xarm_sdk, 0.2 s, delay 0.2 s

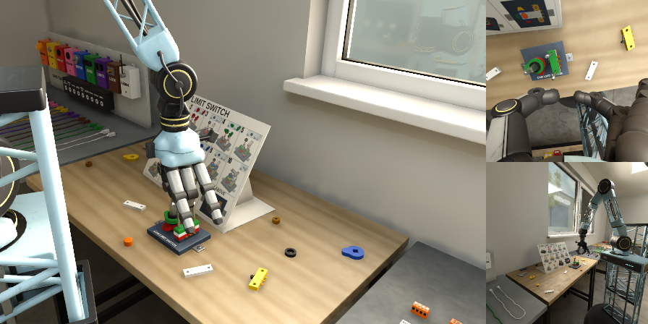R 194 -369 147, 0 -1 -100, -99 -16 0, 23, tips 0 -25 158, 30 124 157, 0 21 160, -30 120 161. Camera -610 -166 636, 83 -37 -43, -39 -92 3
arm.set_servo_cartesian([194.0, -369.5, 147.1, 180.0, -0.3, -80.7])
arm.set_gripper_position(126)
arm.move_thumb(0.0, -24.9, 157.6)
arm.move_index(30.3, 124.4, 157.1)
arm.move_middle(0.0, 21.1, 159.6)
arm.move_ring(-30.3, 119.6, 161.5)

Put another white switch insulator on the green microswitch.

arm.set_servo_cartesian([129.9, -364.9, 75.9, 179.9, -0.2, -90.9])
arm.set_gripper_position(120)
arm.move_thumb(0.0, -24.1, 157.2)
arm.move_index(30.3, 125.0, 156.5)
arm.move_middle(0.0, 21.4, 160.3)
arm.move_ring(-30.3, 124.1, 157.0)
